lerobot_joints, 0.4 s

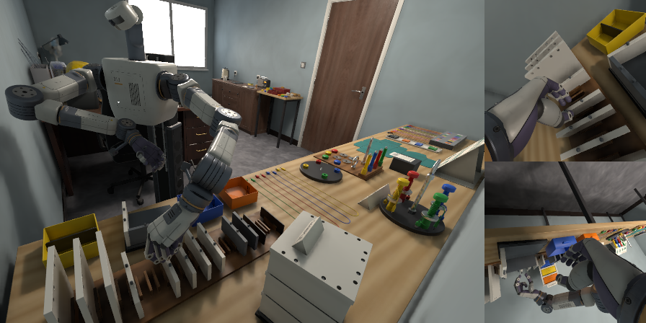R joints 81 -2 -116 119 -3 -51 -37, 341 239 910, 73 68 1, -48 52 -71, 27, tips 15 26 125, 21 67 125, 4 68 125, -12 69 122, -28 71 109. L joints 67 57 -62 49 105 -65 -57, 640 504 878, 0 0 -100, -78 63 0, 17, tips 15 -31 124, 24 -63 125, 6 -63 125, -10 -40 66, -21 -39 59. Torso joints 659. Base. Camera 956 738 1314, -87 -21 -44, -27 96 8
{"right_j1.pos": 80.5, "right_j2.pos": -1.6, "right_j3.pos": -116.0, "right_j4.pos": 118.7, "right_j5.pos": -3.0, "right_j6.pos": -51.3, "right_j7.pos": -36.5, "right_grip.pos": 28, "right_thumb_x.pos": 15.2, "right_thumb_y.pos": 25.6, "right_thumb_z.pos": 124.5, "right_index_x.pos": 21.0, "right_index_y.pos": 67.5, "right_index_z.pos": 125.5, "right_middle_x.pos": 4.1, "right_middle_y.pos": 67.8, "right_middle_z.pos": 125.2, "right_ring_x.pos": -12.4, "right_ring_y.pos": 68.7, "right_ring_z.pos": 121.7, "right_little_x.pos": -27.5, "right_little_y.pos": 70.7, "right_little_z.pos": 109.2, "left_j1.pos": 66.8, "left_j2.pos": 56.9, "left_j3.pos": -61.7, "left_j4.pos": 48.8, "left_j5.pos": 105.2, "left_j6.pos": -65.4, "left_j7.pos": -57.0, "left_grip.pos": 17, "left_thumb_x.pos": 15.1, "left_thumb_y.pos": -31.2, "left_thumb_z.pos": 124.3, "left_index_x.pos": 24.0, "left_index_y.pos": -63.0, "left_index_z.pos": 125.1, "left_middle_x.pos": 6.2, "left_middle_y.pos": -62.8, "left_middle_z.pos": 125.1, "left_ring_x.pos": -9.8, "left_ring_y.pos": -39.9, "left_ring_z.pos": 66.1, "left_little_x.pos": -21.0, "left_little_y.pos": -39.0, "left_little_z.pos": 59.3, "t1.pos": 659.2, "forward.pos": 0.0, "left.pos": 0.0, "turn_left.pos": 0.0}

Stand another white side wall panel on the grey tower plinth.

{"right_j1.pos": 80.5, "right_j2.pos": -1.6, "right_j3.pos": -116.0, "right_j4.pos": 118.6, "right_j5.pos": -3.0, "right_j6.pos": -51.3, "right_j7.pos": -36.5, "right_grip.pos": 28, "right_thumb_x.pos": 15.4, "right_thumb_y.pos": 25.6, "right_thumb_z.pos": 124.5, "right_index_x.pos": 21.0, "right_index_y.pos": 67.7, "right_index_z.pos": 125.5, "right_middle_x.pos": 4.1, "right_middle_y.pos": 67.9, "right_middle_z.pos": 124.4, "right_ring_x.pos": -12.5, "right_ring_y.pos": 69.0, "right_ring_z.pos": 121.8, "right_little_x.pos": -27.5, "right_little_y.pos": 70.6, "right_little_z.pos": 109.2, "left_j1.pos": 65.2, "left_j2.pos": 55.1, "left_j3.pos": -61.2, "left_j4.pos": 45.9, "left_j5.pos": 105.6, "left_j6.pos": -64.5, "left_j7.pos": -58.5, "left_grip.pos": 17, "left_thumb_x.pos": 15.0, "left_thumb_y.pos": -31.3, "left_thumb_z.pos": 124.3, "left_index_x.pos": 23.6, "left_index_y.pos": -63.0, "left_index_z.pos": 125.0, "left_middle_x.pos": 5.4, "left_middle_y.pos": -62.5, "left_middle_z.pos": 125.0, "left_ring_x.pos": -9.8, "left_ring_y.pos": -39.7, "left_ring_z.pos": 66.0, "left_little_x.pos": -20.7, "left_little_y.pos": -39.1, "left_little_z.pos": 59.5, "t1.pos": 659.2, "forward.pos": -0.1, "left.pos": 0.0, "turn_left.pos": 0.0}
